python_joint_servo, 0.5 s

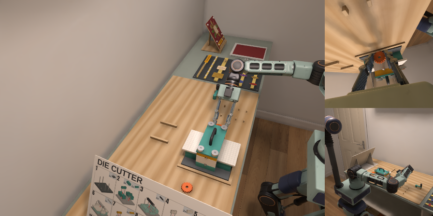R joints 84 96 86 96 -52 79 -82, 448 -109 886, -1 71 -70, -100 1 2, 39. Torso joints 374. Base. Camera 338 681 1657, 35 -67 -65, -90 -43 -4
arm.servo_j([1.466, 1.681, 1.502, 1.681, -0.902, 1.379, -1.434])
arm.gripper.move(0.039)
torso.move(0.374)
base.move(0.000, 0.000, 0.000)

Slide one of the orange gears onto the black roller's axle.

arm.servo_j([1.461, 1.697, 1.495, 1.716, -0.929, 1.348, -1.431])
arm.gripper.move(0.030)
torso.move(0.376)
